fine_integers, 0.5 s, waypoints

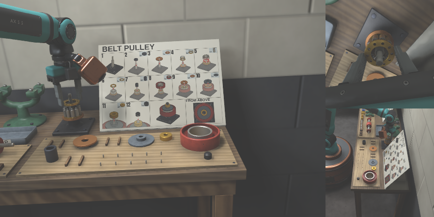R 696 242 97, 0 0 -100, 100 -5 0, 58. Camera 195 -633 418, 69 63 -36, 66 -75 -5
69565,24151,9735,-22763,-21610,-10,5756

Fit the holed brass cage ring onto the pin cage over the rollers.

69488,24121,8218,-22775,-21616,-23,4790
